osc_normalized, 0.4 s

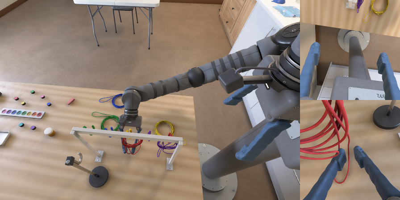R 626 107 42, -2 75 -66, 100 3 0, 18. L 319 119 406, 0 0 -100, 0 -100 0, 124. Camera 506 287 707, 7 -58 -81, -99 -12 0

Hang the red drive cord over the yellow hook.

[0.003, 0.049, -0.041, 0.000, 0.000, 0.000, 0.71, 0.000, 0.000, 0.000, 0.000, 0.000, 0.000, -1.00]
